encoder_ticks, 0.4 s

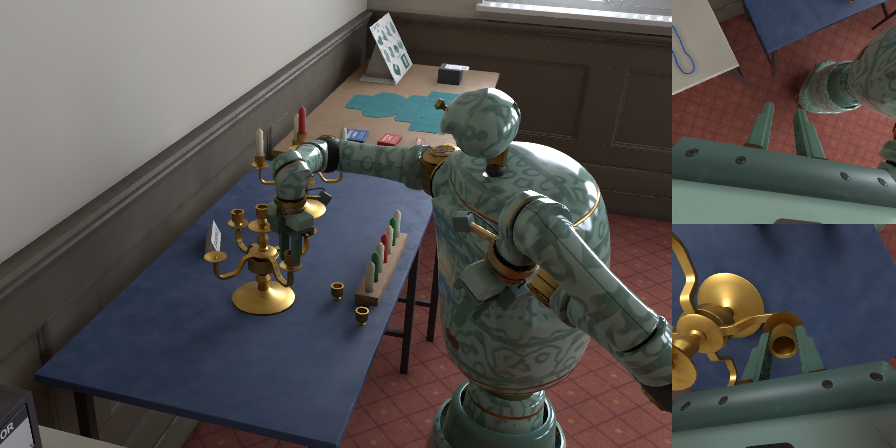R joints 93 52 -71 117 -136 129 173, 462 -235 178, 0 0 -100, -40 91 0, 29. L joints 139 89 -80 118 -100 136 105, 335 352 383, 14 -41 -90, -94 -34 1, 26. Torso joints 234. Base. Camera 813 1161 985, -28 -85 -45, -96 29 3
3103,2645,1238,3374,496,3511,4018,29,3634,3057,1140,3394,910,3597,3243,26,234,0,0,2048

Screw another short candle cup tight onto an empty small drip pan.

3100,2646,1241,3369,503,3510,4015,44,3634,3057,1140,3393,910,3597,3243,26,234,0,0,2048
